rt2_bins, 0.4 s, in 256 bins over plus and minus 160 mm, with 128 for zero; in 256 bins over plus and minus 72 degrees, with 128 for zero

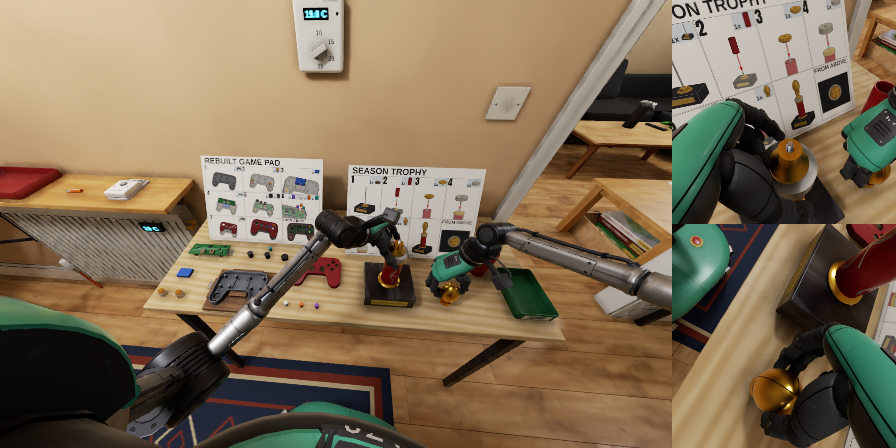R 477 -211 54, 1 -36 -93, -6 93 -36, 40, tips 15 18 124, 24 73 125, 6 73 126, -10 43 56, -22 42 51. L 480 -43 180, -4 -59 -80, -100 6 0, 46, tips 15 -5 125, 15 -88 126, 6 -44 74, -10 -40 66, -22 -39 59. Base. Camera 98 19 627, 70 17 -70, 23 -97 -1

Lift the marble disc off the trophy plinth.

0 128 128 128 128 128 128 137 128 117 130 129 135 129 128 134 129 128 128 128 128 128 128 128 128 128 128 128 128 204 128 120 128 128 140 128 128 128 128 128 128 128 128 128 128 128 128 128
